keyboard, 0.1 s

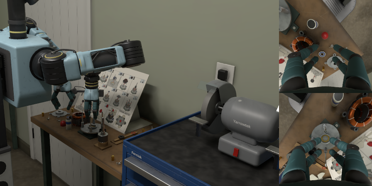R -197 612 1471, 0 100 1, 3 -1 100, 19, tips 19 -18 131, 19 18 131, -19 18 131, -19 -18 131. L -351 614 1579, 0 100 0, -100 0 3, 38, tips 19 27 131, 19 -27 131, -19 -27 131, -19 27 131. Base. Camera 705, 1 32 95, 100 -3 0

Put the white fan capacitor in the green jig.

R> d2 r11 s3 q1 x1 L> d2 s5 x1
